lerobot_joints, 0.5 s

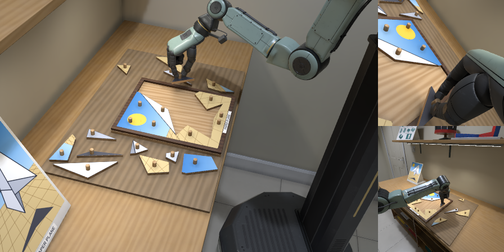R joints 43 6 98 29 -80 -52, 505 -248 93, 0 -1 -100, 99 17 0, 0, tips 19 42 149, 22 69 151, 8 52 81, -13 50 72. Torso joints 765. Base. Camera 625 994 895, -11 -76 -64, -99 7 8
{"j1.pos": 42.9, "j2.pos": 5.6, "j3.pos": 98.2, "j4.pos": 28.7, "j5.pos": -80.0, "j6.pos": -52.1, "grip.pos": 0, "thumb_x.pos": 19.1, "thumb_y.pos": 41.6, "thumb_z.pos": 149.0, "index_x.pos": 21.7, "index_y.pos": 68.5, "index_z.pos": 150.9, "middle_x.pos": 7.7, "middle_y.pos": 52.4, "middle_z.pos": 80.8, "ring_x.pos": -13.4, "ring_y.pos": 49.5, "ring_z.pos": 71.6, "t1.pos": 765.0, "forward.pos": 0.0, "left.pos": 0.0, "turn_left.pos": 0.0}

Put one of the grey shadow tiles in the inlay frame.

{"j1.pos": 40.6, "j2.pos": -1.1, "j3.pos": 106.0, "j4.pos": 37.4, "j5.pos": -100.2, "j6.pos": -79.0, "grip.pos": 0, "thumb_x.pos": 19.6, "thumb_y.pos": 47.6, "thumb_z.pos": 147.6, "index_x.pos": 22.6, "index_y.pos": 62.5, "index_z.pos": 149.2, "middle_x.pos": 7.7, "middle_y.pos": 52.3, "middle_z.pos": 81.3, "ring_x.pos": -13.4, "ring_y.pos": 49.0, "ring_z.pos": 72.3, "t1.pos": 765.0, "forward.pos": 0.0, "left.pos": 0.0, "turn_left.pos": 0.0}
